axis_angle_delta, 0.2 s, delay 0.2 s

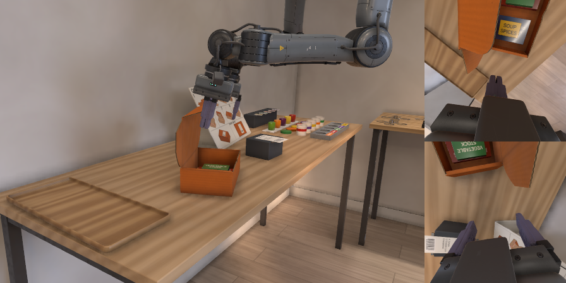R 314 -220 187, 19 -7 -98, 91 -36 21, 86. L 449 154 224, 21 -8 -98, -91 35 -22, 2. Base. Camera 621 1049 402, -20 -95 -24, -98 21 2

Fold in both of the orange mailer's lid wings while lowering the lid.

right position: 4.9 -0.7 0.3; rotation: -0.43 -0.90 0.11 3.9
left position: 7.5 2.8 -2.1; rotation: -0.33 -0.94 -0.01 4.7; gripper: 7.0
base: 0.0 0.0 0.0
